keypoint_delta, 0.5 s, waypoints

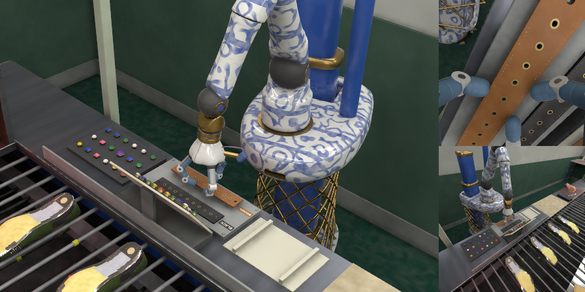R -21 1056 1318, -8 99 -7, -67 -10 -73, 45, tips 0 -34 134, 25 16 132, -24 16 132. Base. Camera 1068, 1 57 82, 100 -2 0

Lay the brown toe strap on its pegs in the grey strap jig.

R501507500489498488509501510t500505498i498496498m501498500
